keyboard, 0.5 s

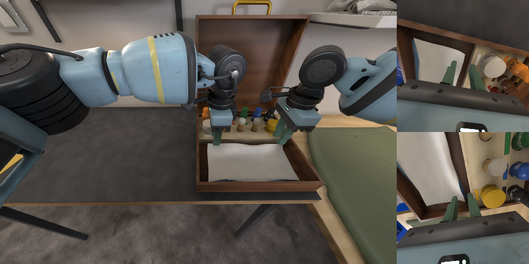R 256 297 293, 1 100 1, 0 -1 100, 23. L 55 297 293, 1 100 0, -1 0 100, 30. Base. Head 0 43. Camera 359, 0 68 73, 100 0 0

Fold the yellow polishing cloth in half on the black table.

R> a5 r20 s9 z7 L> a4 r20 s10
